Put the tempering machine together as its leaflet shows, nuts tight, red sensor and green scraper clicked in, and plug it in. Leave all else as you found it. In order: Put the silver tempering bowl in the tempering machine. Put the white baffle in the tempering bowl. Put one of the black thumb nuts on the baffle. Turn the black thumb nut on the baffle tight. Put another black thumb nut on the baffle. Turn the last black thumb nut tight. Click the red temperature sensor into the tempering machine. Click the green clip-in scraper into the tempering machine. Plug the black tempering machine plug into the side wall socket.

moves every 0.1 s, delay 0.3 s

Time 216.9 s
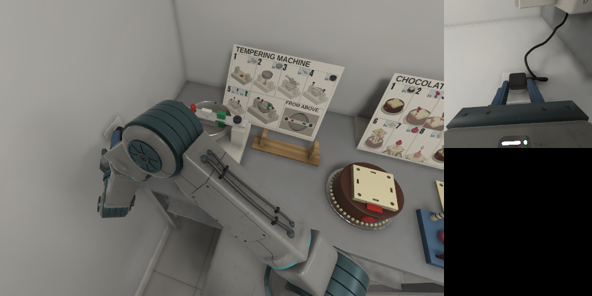C556 R416640354477500597501600500039e479566298

hold
hold
hold
R502500494
R505500484
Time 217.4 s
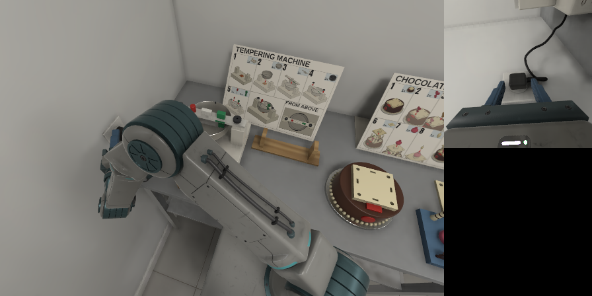C556 R417640354477500597500600500056e479566298

R509500474
R516500468
R520500468
R522500471
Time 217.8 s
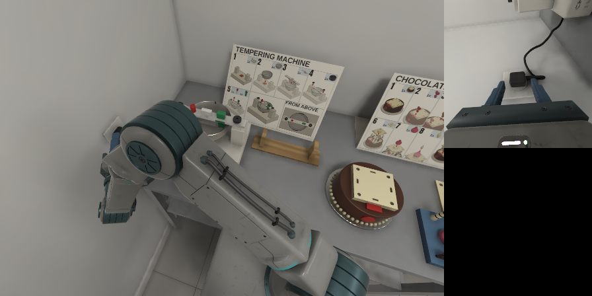C556 R418640349477500597500600500056e479566297

R519500476
R514500483
R508500491
R503500497
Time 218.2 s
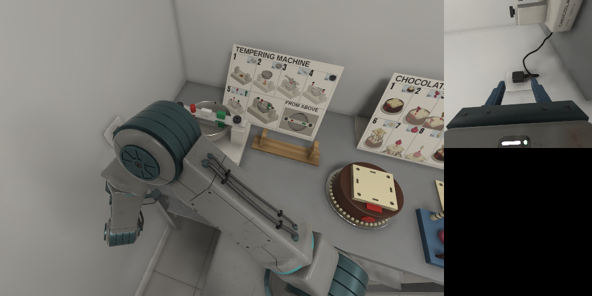C556 R427640336477500597500600500056e479562293

hold
hold
hold
hold
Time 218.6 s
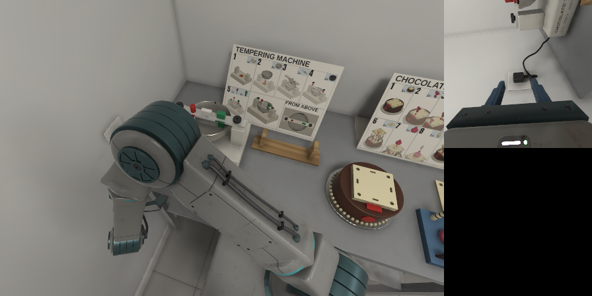C556 R429640333477500597500600500056e479561292

hold
hold
hold
hold
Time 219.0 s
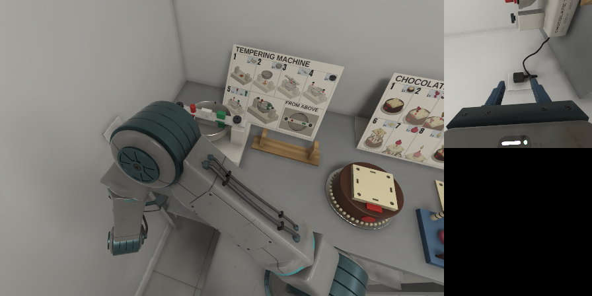C556 R429640333477500597500600500056e479561292

hold
hold
hold
hold
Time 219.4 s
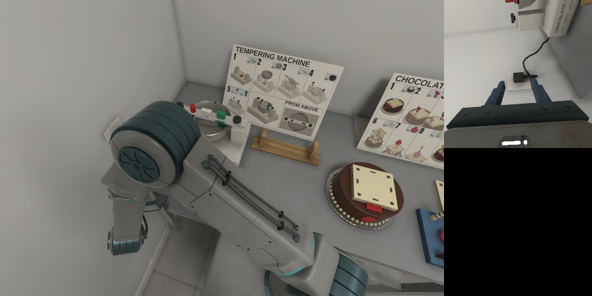C556 R429640333477500597500600500056e479561292

done
